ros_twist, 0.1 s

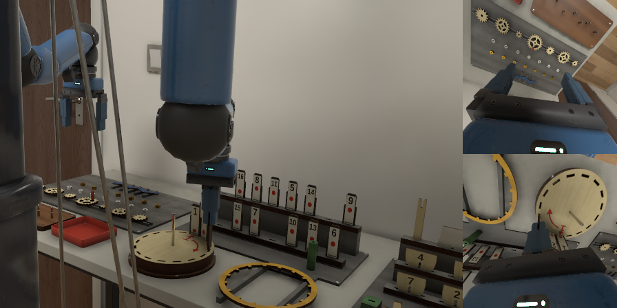R 352 -145 105, 1 0 -100, -14 99 0, 3. L 565 296 224, 0 0 -100, 0 100 0, 94. Base. Camera -555 -462 455, 93 29 -22, 31 -95 6

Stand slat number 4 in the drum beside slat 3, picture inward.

right_twist: {linear: {x: 0.008, y: 0.000, z: -0.017}, angular: {x: 0.00, y: 0.00, z: 0.00}}
right_gripper: {position: 0.000}
left_twist: {linear: {x: 0.000, y: 0.000, z: 0.000}, angular: {x: 0.00, y: 0.00, z: 0.00}}
left_gripper: {position: 0.094}
cmd_vel: {linear: {x: 0.000, y: 0.000}, angular: {z: 0.00}}
